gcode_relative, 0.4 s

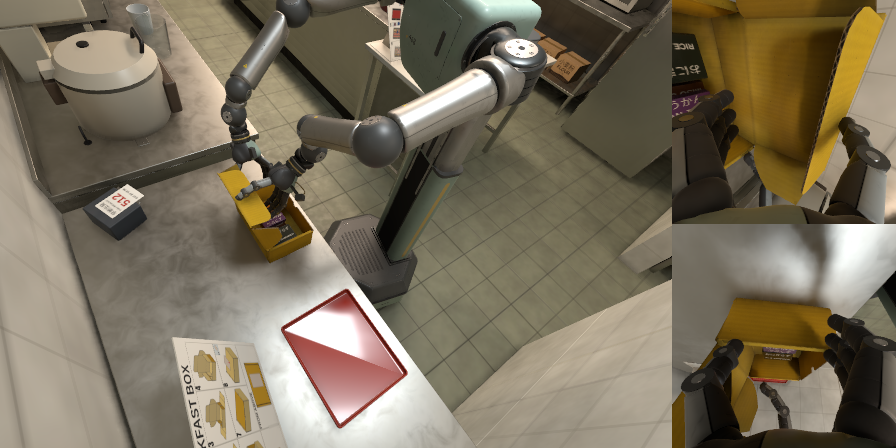R 587 -51 887, -12 47 -87, -92 -39 -9, 96, tips 0 -58 145, 23 56 146, 0 56 146, -23 56 146. L 611 103 972, 76 17 -62, 61 12 78, 120, tips 0 74 142, 23 -64 146, 0 -64 147, -23 -64 147. Base. Camera 718 723 1780, -31 -49 -81, -93 35 15

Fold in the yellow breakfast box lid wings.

T1 G91 G1 X0.0 Y0.0 Z0.0 A0.0 B0.0 C0.0 S81.4
T2 G91 G1 X-11.7 Y-2.9 Z14.5 A-1.2 B5.3 C-0.1 S89.1
T2 M100 (thumb) 0.0 -6.9 0.0
